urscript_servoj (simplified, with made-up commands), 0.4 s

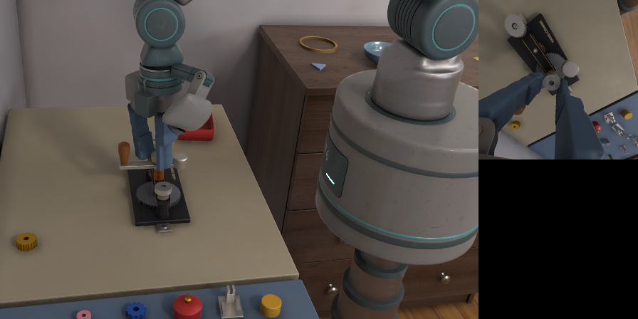R joints -11 36 114 6 33 -42, 503 110 98, -5 5 -100, -74 67 7, 27. Torso joints 257. Base. Camera 523 991 652, -15 -84 -52, -99 11 10
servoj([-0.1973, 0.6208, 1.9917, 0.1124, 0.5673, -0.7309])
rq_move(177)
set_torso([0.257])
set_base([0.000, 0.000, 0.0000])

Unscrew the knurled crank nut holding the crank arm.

servoj([-0.1971, 0.6192, 1.9910, 0.1288, 0.5538, -0.4755])
rq_move(135)
set_base([0.000, 0.000, 0.0001])
